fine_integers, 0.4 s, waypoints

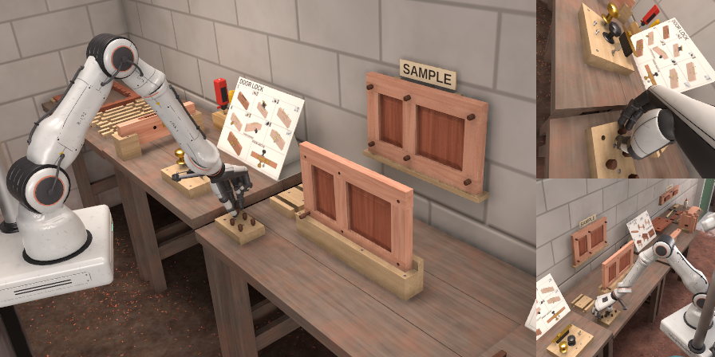R 555 343 56, 21 -9 -97, 40 92 0, 22, tips 21 45 176, 34 88 178, 9 88 178, -14 57 94, -31 55 84. Base. Camera 366 -1382 1044, 16 87 -46, 97 -23 -10
55518,34290,5644,5897,28607,-637,2167,2136,4500,17637,3373,8788,17797,857,8806,17787,-1391,5677,9413,-3069,5507,8426,0,0,0

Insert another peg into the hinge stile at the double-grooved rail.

55522,34278,5627,5899,28599,-647,838,2147,5176,17640,3380,7941,17812,856,7935,17796,-1398,5683,9419,-3042,5499,8424,16,4,0
